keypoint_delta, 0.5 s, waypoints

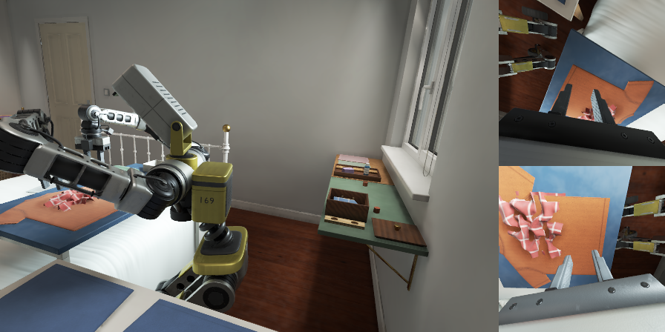R -583 314 1037, 1 100 0, 100 -1 -8, 37. L -600 313 823, 2 98 20, -100 0 7, 37. Base. Camera 1287, 1 26 97, 100 -6 0

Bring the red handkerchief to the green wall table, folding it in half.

R500500499500500501500499501 L500500499501499501501499501 B515498371
